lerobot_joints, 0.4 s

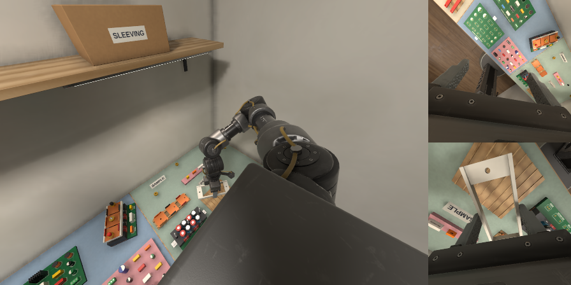R joints 67 58 -107 122 -64 -29 99, 331 -354 116, 0 0 -100, -77 63 0, 69. L joints 152 36 -129 120 -69 42 -166, 421 290 559, 0 0 -100, 50 -87 0, 110. Torso joints 926. Base. Head -52 44. Camera 101 -65 806, 44 -57 -69, -79 -61 0
{"right_j1.pos": 67.3, "right_j2.pos": 57.7, "right_j3.pos": -106.9, "right_j4.pos": 122.4, "right_j5.pos": -64.2, "right_j6.pos": -29.2, "right_j7.pos": 99.1, "right_grip.pos": 63, "left_j1.pos": 151.9, "left_j2.pos": 36.3, "left_j3.pos": -128.9, "left_j4.pos": 120.1, "left_j5.pos": -69.5, "left_j6.pos": 42.2, "left_j7.pos": -165.6, "left_grip.pos": 100, "t1.pos": 926.3, "forward.pos": 0.0, "left.pos": 0.0, "turn_left.pos": 0.0, "pan.pos": -52.1, "tilt.pos": 43.8}

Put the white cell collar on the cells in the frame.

{"right_j1.pos": 73.0, "right_j2.pos": 39.3, "right_j3.pos": -111.6, "right_j4.pos": 127.3, "right_j5.pos": -71.0, "right_j6.pos": -29.8, "right_j7.pos": 106.7, "right_grip.pos": 60, "left_j1.pos": 151.9, "left_j2.pos": 36.4, "left_j3.pos": -129.0, "left_j4.pos": 120.0, "left_j5.pos": -69.5, "left_j6.pos": 42.2, "left_j7.pos": -165.8, "left_grip.pos": 100, "t1.pos": 926.1, "forward.pos": 0.1, "left.pos": 0.0, "turn_left.pos": 0.0, "pan.pos": -52.1, "tilt.pos": 43.8}
